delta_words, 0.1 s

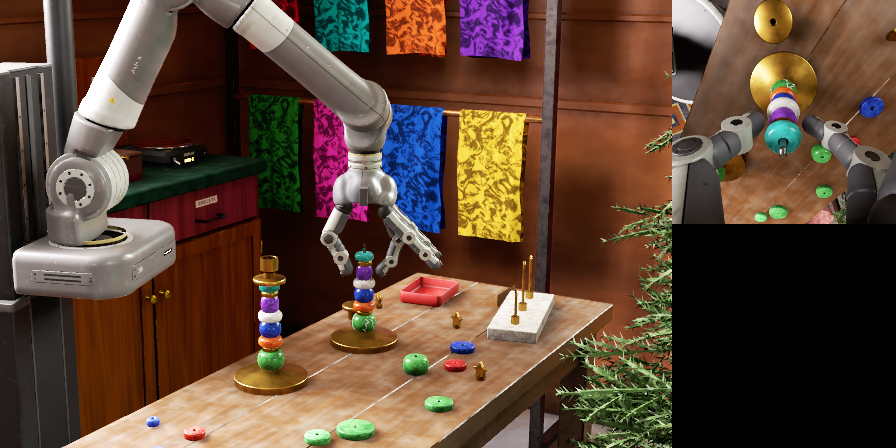R 50 521 1891, 0 100 0, 100 0 -6, 40, tips 0 -33 176, 30 125 157, 0 30 178, -30 125 157. Camera 669, 0 23 97, 100 0 0

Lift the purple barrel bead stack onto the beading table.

R up 1 tipaway 0 close 2t500502500i500500501m500498500r500501500
